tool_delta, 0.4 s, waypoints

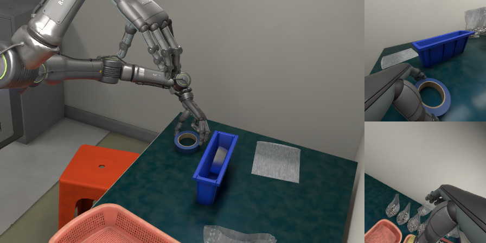R -40 435 977, 0 100 0, 87 0 -49, 114, tips 18 -13 147, 25 124 148, 5 125 149, -15 125 145, -33 123 122. L 121 1131 1766, -20 90 -39, -89 0 46, 102, tips 18 2 148, 28 -118 149, 7 -116 149, -12 -50 68, -26 -49 62. Camera 1170, 4 51 86, 100 -8 0

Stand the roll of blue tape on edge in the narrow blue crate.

R500500500500500500500 L526484490489462537485t501491501i500504501m501502500r500501500l500500500
